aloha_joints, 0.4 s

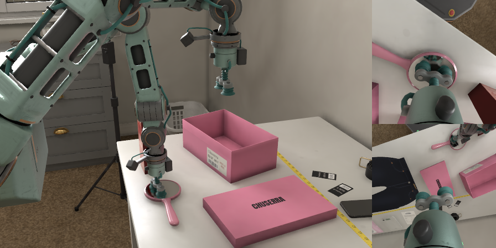R joints 139 -4 47 71 66 -61 -22, 567 -51 379, 0 0 -100, 0 100 0, 40. L joints 121 -9 15 118 8 -2 29, 425 138 13, 1 0 -100, -25 97 0, 0. Torso joints 628. Camera 269 -880 672, 22 89 -39, 97 -25 -2
[2.111, -0.153, 0.253, 2.062, 0.139, -0.037, 0.509, 0.00, 2.429, -0.061, 0.823, 1.234, 1.146, -1.058, -0.384, 1.00, 0.628]

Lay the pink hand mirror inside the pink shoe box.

[2.153, -0.141, 0.256, 2.076, 0.136, -0.065, 0.506, 0.00, 2.430, -0.059, 0.825, 1.237, 1.147, -1.056, -0.383, 1.00, 0.628]
